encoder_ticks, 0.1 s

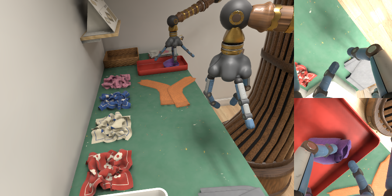R joints 89 53 -116 102 53 -75 -61, 497 -406 74, 0 10 -99, 7 99 10, 45, tips 0 -32 179, 144 0 159, 0 32 179, -146 0 157. L joints 94 56 -99 116 56 -98 27, 490 483 249, 0 0 -100, -100 -7 0, 35, tips 0 28 179, 146 0 157, 0 -27 178, -143 0 160. Torso joints 560. Base. Camera 762 1029 644, -1 -85 -52, -99 7 -10
3056,2649,732,3204,2648,1197,1355,45,0,-32,179,144,0,159,0,32,179,-146,0,157,3119,2685,920,3373,2680,937,2350,35,0,28,179,146,0,157,0,-27,178,-143,0,160,560,0,0,2048

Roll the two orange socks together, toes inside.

3057,2656,737,3218,2654,1186,1360,45,0,-32,179,146,0,157,0,33,179,-146,0,158,3119,2685,920,3373,2680,937,2350,35,0,28,178,146,0,158,0,-27,178,-146,0,157,560,0,0,2048
